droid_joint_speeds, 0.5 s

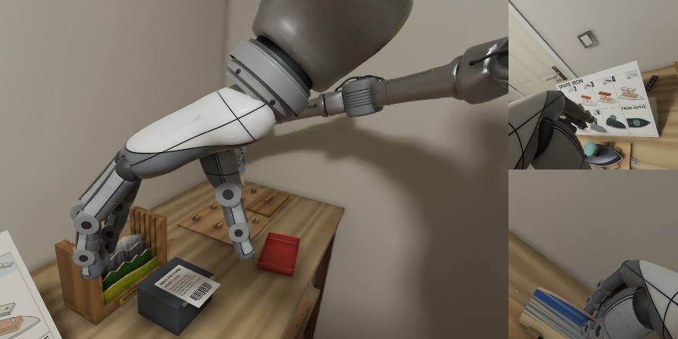R joints 22 72 -34 42 84 -33 7, 500 -895 137, 0 0 -100, 80 -60 0, 0, tips 18 45 133, 25 60 133, 6 60 131, -11 66 131. L joints 107 35 -102 86 -105 58 -98, 674 -17 370, 0 0 -100, -100 0 0, 104, tips 9 10 133, 25 -112 135, 6 -113 135, -11 -113 131. Torso joints 896. Base. Camera 662 222 534, -20 -92 -35, -98 18 9

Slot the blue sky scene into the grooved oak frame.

[-0.03, 0.10, -0.10, 0.14, 0.02, 0.02, 0.13, 1.00, 0.000, 0.000, 0.000, 0.000, 0.000, 0.000, 0.000, 0.000, 0.000, 0.000, 0.000, 0.000, 0.00, 0.00, 0.00, 0.00, -0.01, 0.00, 0.01, 0.00, 0.000, 0.000, 0.000, 0.000, 0.000, 0.000, 0.000, 0.000, 0.000, 0.000, 0.000, 0.000, 0.003, 0.000, 0.000, 0.000]
